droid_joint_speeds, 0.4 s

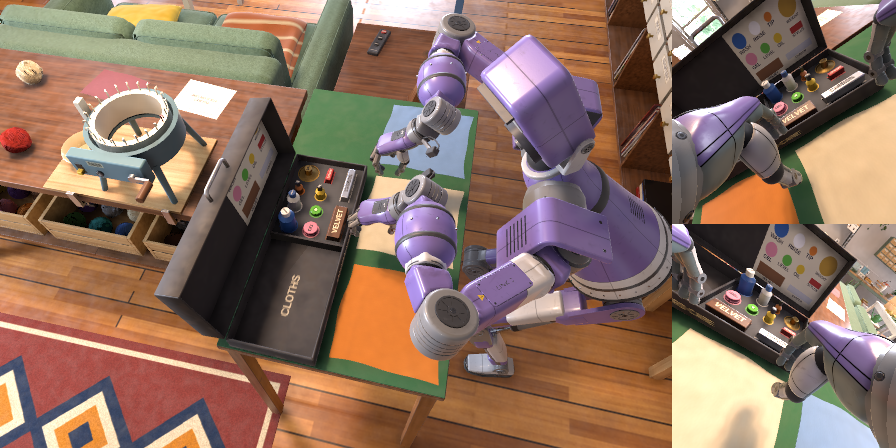R joints 135 46 -90 139 -118 92 -82, 448 -91 104, 0 5 -100, 100 -8 0, 27, tips 15 26 124, 24 68 125, 7 68 125, -10 40 66. L joints -34 132 77 136 64 -76 90, 461 89 103, 0 -5 -100, -100 8 0, 62, tips 15 -9 125, 21 -85 126, 4 -86 125, -12 -86 122. Torso joints 270. Base. Camera 401 717 1096, 13 -53 -84, -98 -18 -4

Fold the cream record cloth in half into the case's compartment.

[0.01, 0.01, 0.01, 0.04, 0.01, 0.02, 0.02, 0.71, 0.000, 0.000, 0.000, 0.000, 0.000, 0.000, 0.000, 0.000, 0.000, 0.000, 0.000, 0.000, 0.01, 0.00, 0.01, 0.03, 0.00, -0.02, 0.03, 0.35, 0.000, 0.000, 0.000, 0.000, 0.000, 0.000, 0.000, 0.000, 0.000, 0.000, 0.000, 0.000, 0.000, -0.023, -0.005, 0.000]
